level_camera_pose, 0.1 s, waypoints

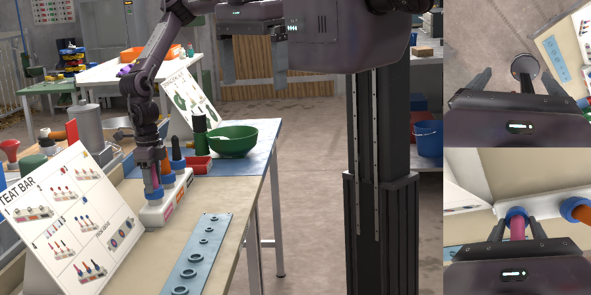R -239 532 1514, 1 100 0, 26 -1 97, 52. L 37 157 913, 0 100 0, -64 0 77, 110. Base. Camera 639, -3 28 96, 100 9 0
R440633628501600500526499597052 L509539478500600500436500577110 B500500500

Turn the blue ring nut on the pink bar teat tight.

R440633628500600500524500597063
